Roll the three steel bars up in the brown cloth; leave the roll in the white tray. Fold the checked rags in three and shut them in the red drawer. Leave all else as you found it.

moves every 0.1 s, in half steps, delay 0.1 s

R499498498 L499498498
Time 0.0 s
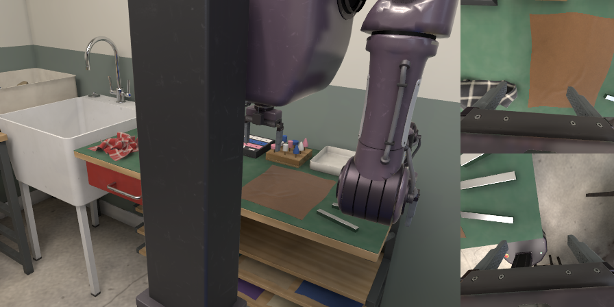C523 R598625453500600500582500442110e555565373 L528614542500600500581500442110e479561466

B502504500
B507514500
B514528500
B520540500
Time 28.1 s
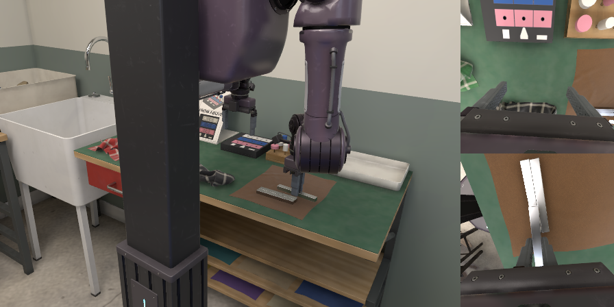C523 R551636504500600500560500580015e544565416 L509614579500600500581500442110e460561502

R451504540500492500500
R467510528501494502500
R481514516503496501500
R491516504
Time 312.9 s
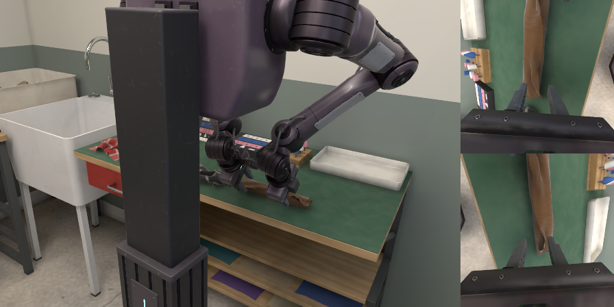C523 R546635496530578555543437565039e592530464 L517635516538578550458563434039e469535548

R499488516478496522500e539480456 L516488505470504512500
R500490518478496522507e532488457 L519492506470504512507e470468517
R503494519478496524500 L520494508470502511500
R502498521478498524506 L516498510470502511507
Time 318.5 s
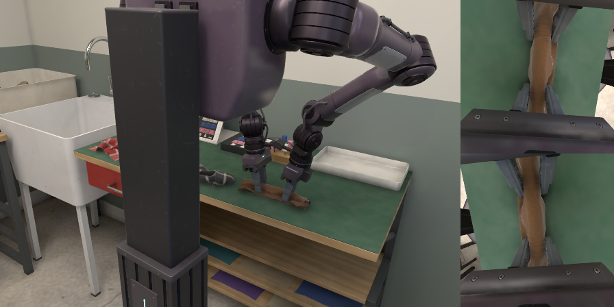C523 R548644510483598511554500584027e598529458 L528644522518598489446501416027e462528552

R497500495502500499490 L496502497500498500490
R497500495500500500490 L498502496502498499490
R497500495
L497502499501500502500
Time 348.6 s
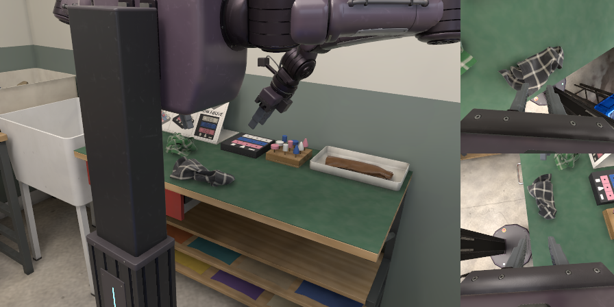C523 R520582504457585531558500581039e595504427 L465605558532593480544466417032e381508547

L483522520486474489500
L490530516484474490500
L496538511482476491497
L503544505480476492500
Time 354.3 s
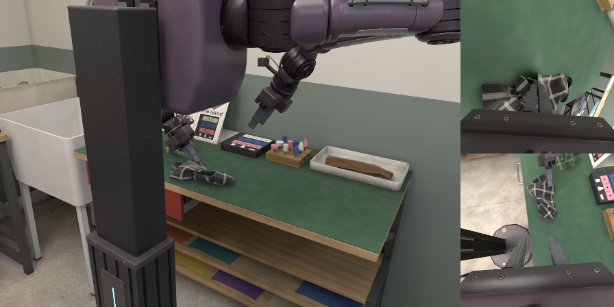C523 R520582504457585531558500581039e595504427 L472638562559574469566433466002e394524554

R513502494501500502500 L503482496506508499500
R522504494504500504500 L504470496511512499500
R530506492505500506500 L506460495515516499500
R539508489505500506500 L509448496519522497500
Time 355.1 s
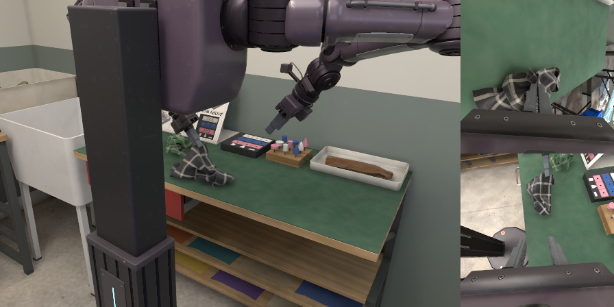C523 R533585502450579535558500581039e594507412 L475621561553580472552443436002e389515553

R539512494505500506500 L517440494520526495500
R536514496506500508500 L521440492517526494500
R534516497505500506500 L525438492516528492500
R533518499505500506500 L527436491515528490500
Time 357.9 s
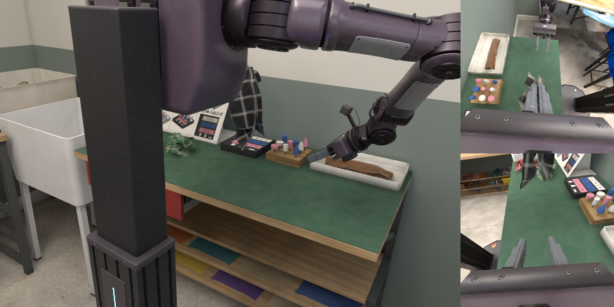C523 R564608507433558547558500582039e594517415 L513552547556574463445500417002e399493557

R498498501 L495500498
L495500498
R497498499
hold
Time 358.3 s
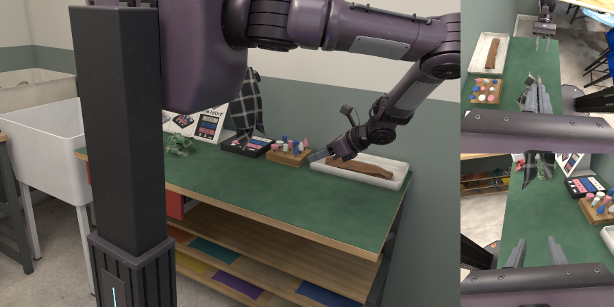C523 R564608508433558547558500582039e594517415 L513552547556574463445500417002e399493557

hold
hold
hold
hold
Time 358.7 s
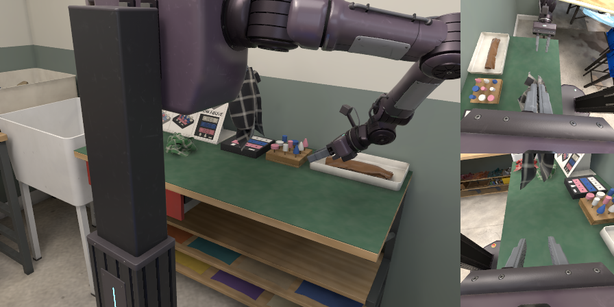C523 R564608508433558547558500582039e594517415 L513552547556574463445500417002e399493557

hold
hold
hold
hold
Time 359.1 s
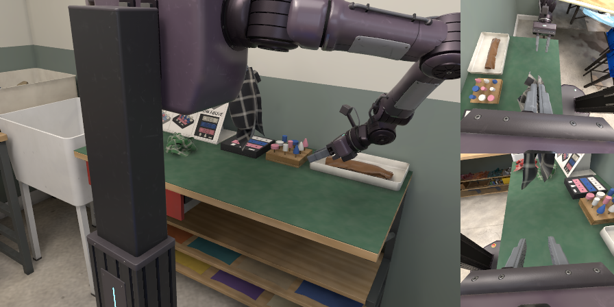C523 R564608508433558547558500582039e594517415 L513552547556574463445500417002e399493557

hold
hold
hold
hold
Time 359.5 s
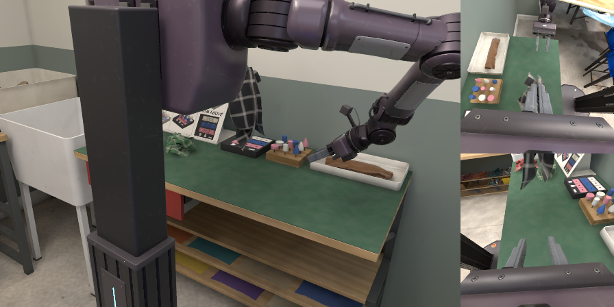C523 R564608508433558547558500582039e594517415 L513552547556574463445500417002e399493557

hold
hold
hold
hold
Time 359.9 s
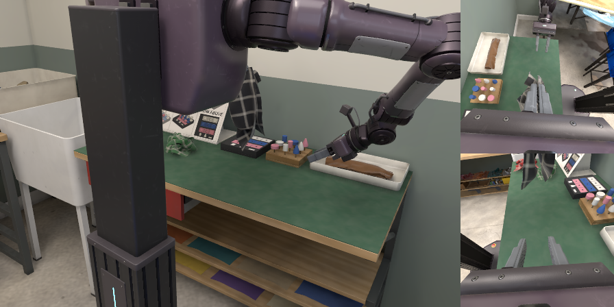C523 R564608508433558547558500582039e594517415 L513552547556574463445500417002e399493557

hold
hold
hold
R487500500
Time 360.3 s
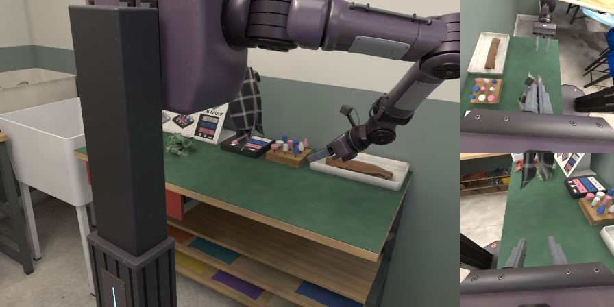C523 R564608508433558547558500582039e594517415 L513552547556574463445500417002e399493557

R471500501
R451500500
R436500501
R420500501
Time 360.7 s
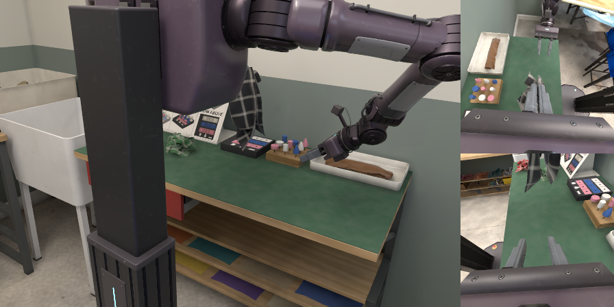C523 R556608508433558547558500582039e594517414 L513552547556575463445500417002e399493557

R412500503
R410502502
R413502505501502502500e500514518
R420502506504506503500e499516521
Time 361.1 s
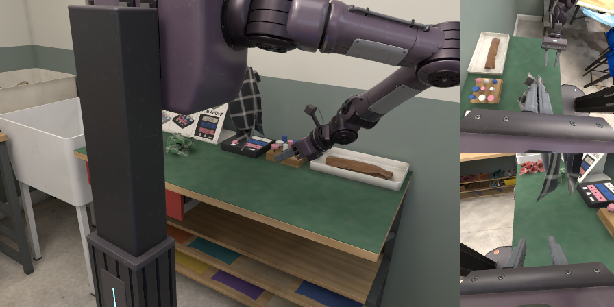C523 R537609509433558547558500582039e594520415 L513552547556574463445500417002e399493557

R432500507506508504500
R449500510510514506500
R463500516512520510500
R475500517514526511500
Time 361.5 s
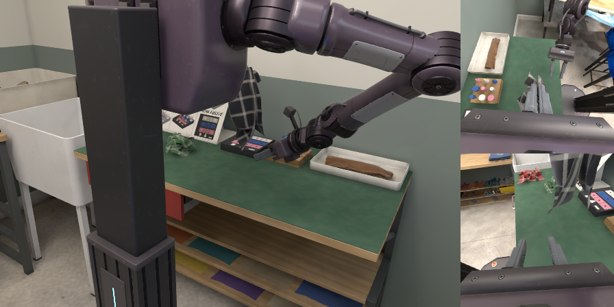C523 R524609511436552556565498576039e593524418 L513552547556574463445500417002e399493557

R482500518517528512497
R486500518517528512500
R486500518515528513500
R485500519515528513500
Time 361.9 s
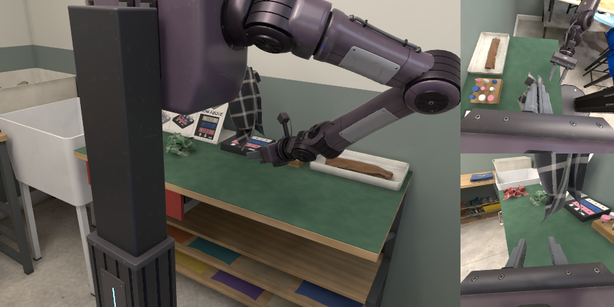C523 R520610516445539574579497561039e591532416 L513552547556574463445500417002e399493557

R486500518517528512500
R487500515516526510500
R490500512513524509500e479542512
R493498508511518508500
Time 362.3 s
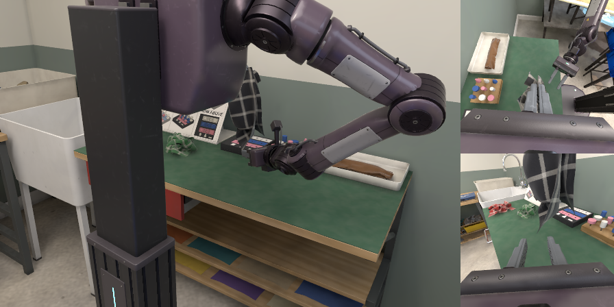C523 R517610520458526587590499543036e586543416 L513552547556574463445500417002e399493557

R494498505505512506500
hold
hold
hold
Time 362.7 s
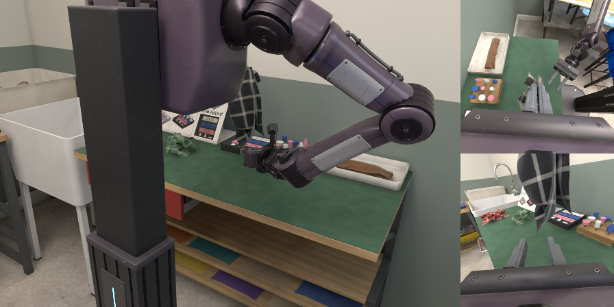C523 R516610521464521591593501536036e583548418 L513552547556574463445500417002e399493557

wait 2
R497500504502500499500
R495502509502500499497
R493502517
R490502525
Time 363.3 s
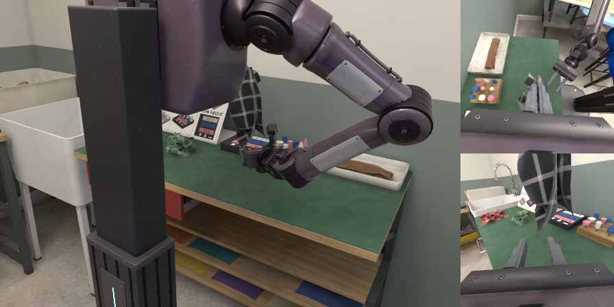C523 R516610523464520591593500536036e583548419 L513552547556574463445500417002e399493557

R489502532
R488504535
R486504531
R488504526
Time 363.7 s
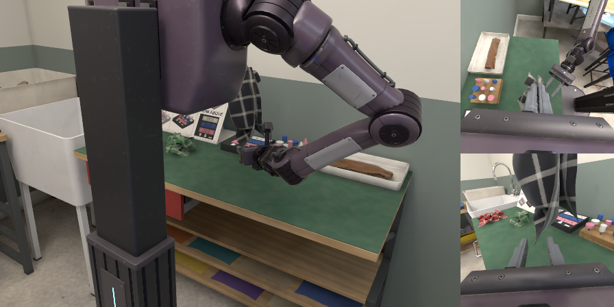C523 R513611530464520591593500536033e581551424 L513552547556574463445500417002e399493557

R494502519
R495500512
hold
hold
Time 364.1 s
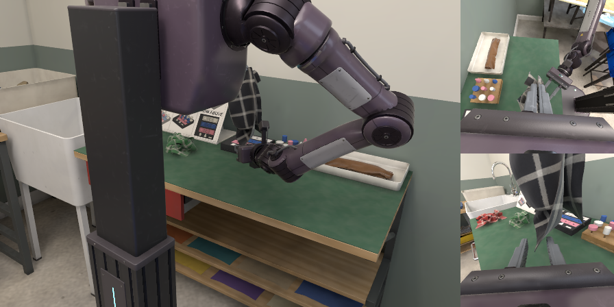C523 R512612534464521591593500536033e579554427 L513552547556574463445500417002e399493557

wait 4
R501500497
hold
hold
hold
R499498498500500500482
hold
hold
hold
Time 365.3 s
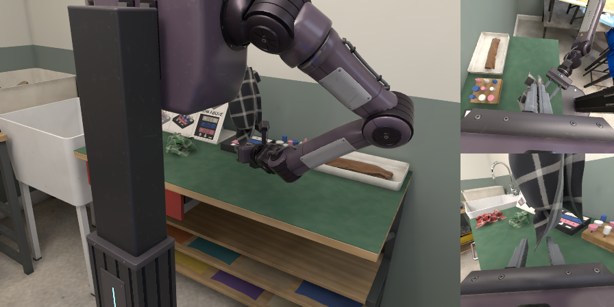C523 R512612534464521591593500536031e579554427 L513552547556574463445500417002e399493557

hold
hold
R501498497500500500492
R501498497500500500492
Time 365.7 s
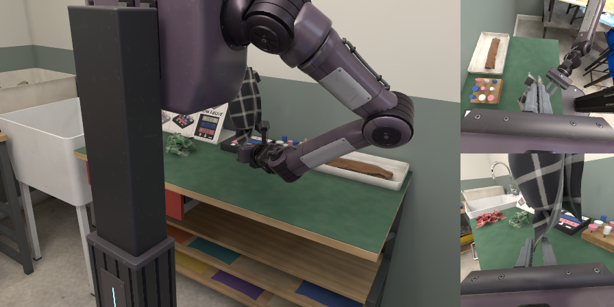C523 R512612534464521591593500536009e579554427 L513552547556574463445500417002e399493557

R499500498500500500495
hold
hold
hold
hold
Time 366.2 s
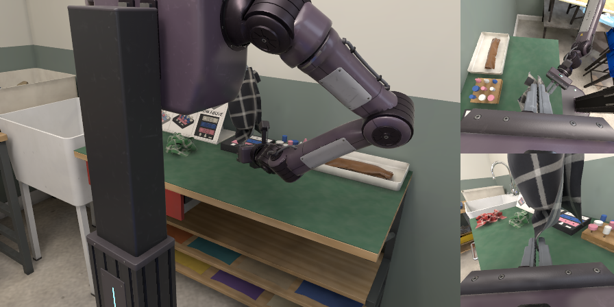C523 R512612534464521591593500536002e579554427 L513552547556574463445500417002e399493557

hold
hold
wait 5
R507494496497498499500 L500500500
R517490494494494496500 L501502502
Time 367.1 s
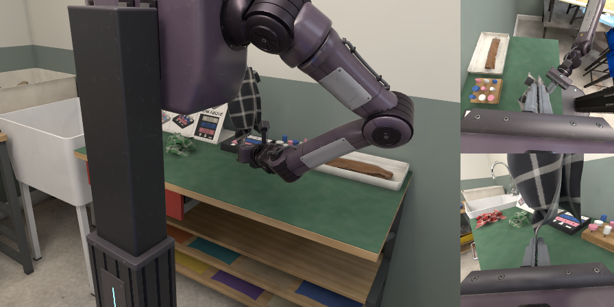C523 R512612534464521591593500537002e580553427 L513552547556574463445500417002e399493557

R533486490488490493500 L499506503
R543480488481486489500e540436491 L500508504
R551476486478484486500e541424489 L500510509
R556474483478482486500e537424484 L498510510
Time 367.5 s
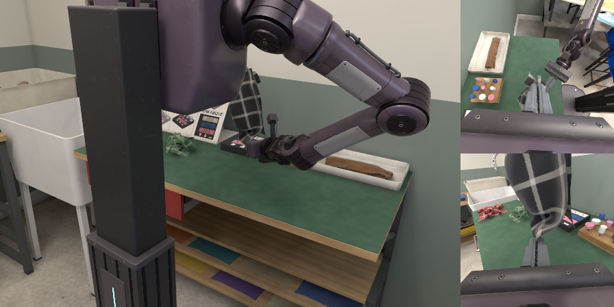C523 R518609533460531586590499543002e586544425 L513554548556574463445500417002e399494557

R559472484478482486500e530426485 L498510510
R559472484475482486500 L498510510
R559470484475482486500 L498510510
R559468484474482484500 L498512510
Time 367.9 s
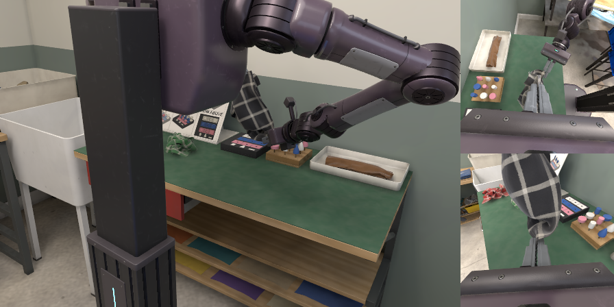C523 R531603530454550573584498554002e592528421 L513556551556574463445500417002e400494558

R554464487476482483500 L499514507
R548458490478482482500 L501516506
R545450491477482480500 L501516506
R540446491478482478500 L503516505
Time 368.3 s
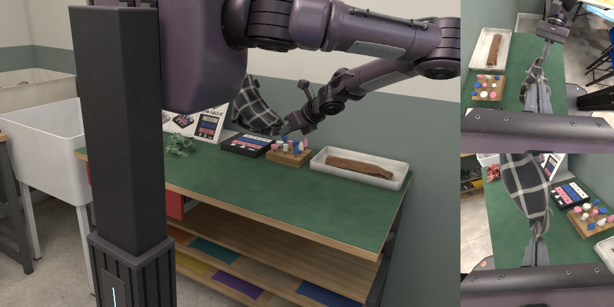C523 R544595527453568557576499565002e595517421 L513560553556574463445500417002e401495558

R537442493479482475500 L503516505
R536442496479484475500e501444547 L502518504
R536442496478484478500 L502518504e512502505
R536442496478484478500 L502516504
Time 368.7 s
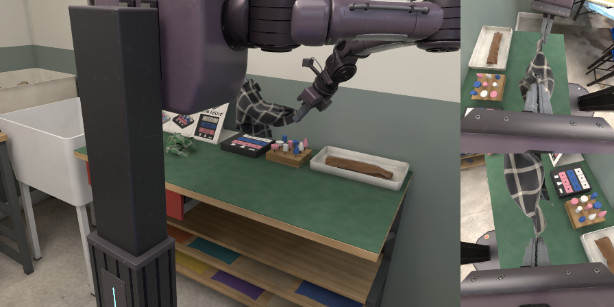C523 R553583526460583539567497574002e595506427 L514564555556574463445500417002e402497559

R533444495480484478500 L502514504
R530452494484486481500 L502516504
R521464497487490487500 L503510501
R512478496491492491500 L502504499
